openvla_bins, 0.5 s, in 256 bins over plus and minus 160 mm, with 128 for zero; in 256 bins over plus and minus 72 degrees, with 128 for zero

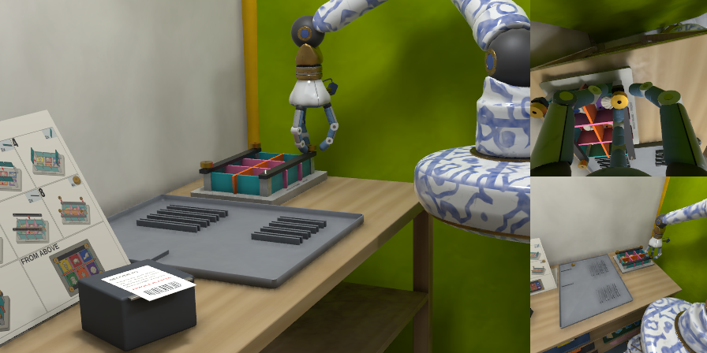R 104 -72 1992, 4 97 24, 37 20 -91, 36, tips 0 -26 146, 22 13 146, -23 13 146. Base. Camera 1286, -4 -97 -24

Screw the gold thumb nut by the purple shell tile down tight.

128 128 128 128 128 128 50 128 133 128 123 126 128 129 128 128 128 128 128
